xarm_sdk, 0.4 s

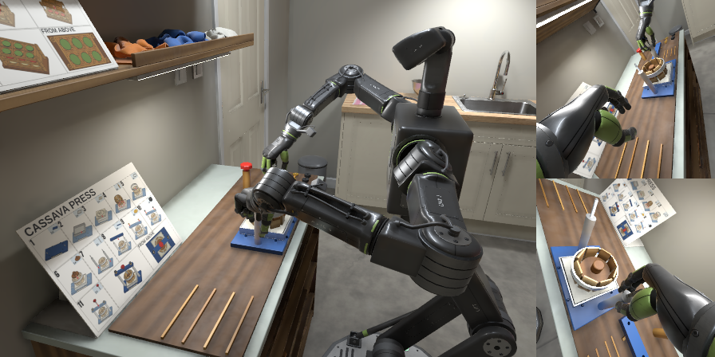R 462 -106 170, -2 1 -100, 78 63 -1, 16, tips 17 30 124, 24 60 126, 5 62 126, -10 42 56, -22 42 51. L 391 333 237, 15 -22 -97, -56 79 -26, 35, tips 15 -22 124, 24 -72 125, 6 -72 125, -10 -40 66, -21 -39 60. Base. Camera 161 1078 699, 25 -88 -40, -96 -27 0
right.set_servo_cartesian([462.4, -105.9, 169.5, -179.4, -1.3, 129.0])
right.set_gripper_position(146)
right.move_thumb(16.7, 29.6, 124.5)
right.move_index(24.1, 60.0, 125.9)
right.move_middle(5.4, 62.1, 125.7)
right.move_ring(-10.3, 42.0, 56.2)
right.move_little(-22.0, 42.2, 51.2)
left.set_servo_cartesian([390.7, 333.4, 237.4, -164.9, -0.3, -144.8])
left.set_gripper_position(314)
left.move_thumb(15.0, -21.7, 124.1)
left.move_index(23.9, -72.0, 125.3)
left.move_middle(6.4, -72.2, 125.5)
left.move_ring(-9.9, -40.1, 65.6)
left.move_little(-21.4, -39.1, 59.7)
base.move(0.0, 0.0, 0.0)

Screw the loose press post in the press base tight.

right.set_servo_cartesian([464.7, -110.1, 169.4, -179.0, -0.5, 89.6])
right.set_gripper_position(14)
right.move_thumb(15.7, 41.6, 120.5)
right.move_index(22.1, 49.0, 121.9)
right.move_middle(5.3, 52.5, 121.8)
right.move_ring(-10.5, 42.2, 56.0)
right.move_little(-21.6, 42.2, 51.1)
left.set_servo_cartesian([390.9, 332.8, 237.9, -165.0, -0.3, -144.8])
left.set_gripper_position(316)
left.move_thumb(14.8, -21.5, 124.6)
left.move_index(23.7, -72.7, 125.7)
left.move_ring(-9.9, -40.2, 65.7)
left.move_little(-20.7, -39.1, 58.9)
base.move(0.0, -0.2, 0.0)
